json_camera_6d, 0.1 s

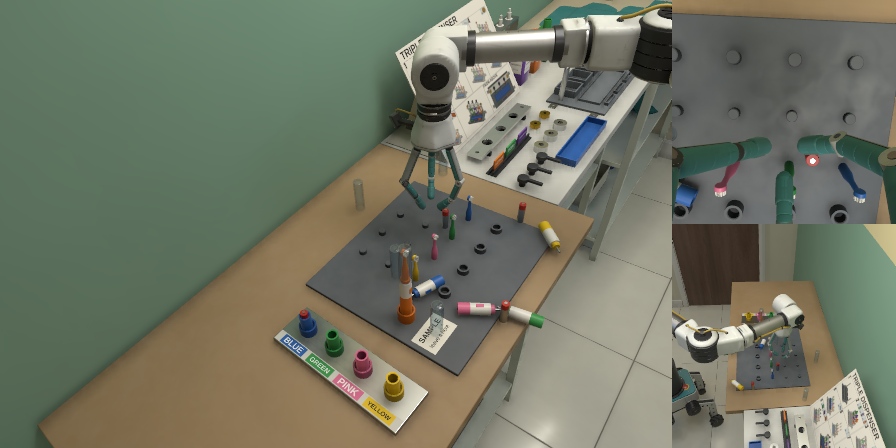R 196 -47 1007, 11 73 67, 92 -33 21, 26, tips 0 -19 199, 17 10 200, -17 10 200. Base. Camera 1610, -11 -73 -67
{"arm": {"position": [0.196, -0.047, 1.007], "rotation": [-0.381, -0.593, 0.709, 0.918, -0.332, 0.215], "gripper": 0.026, "thumb": [0.000, -0.019, 0.199], "index": [0.017, 0.010, 0.200], "middle": [-0.017, 0.010, 0.200]}, "base": [0.000, 0.000, 0.000]}

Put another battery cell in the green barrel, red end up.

{"arm": {"position": [0.229, -0.048, 1.023], "rotation": [-0.420, -0.577, 0.700, 0.901, -0.358, 0.246], "gripper": 0.026, "thumb": [0.000, -0.019, 0.200], "index": [0.017, 0.010, 0.200], "middle": [-0.017, 0.010, 0.200]}, "base": [0.000, 0.000, 0.000]}
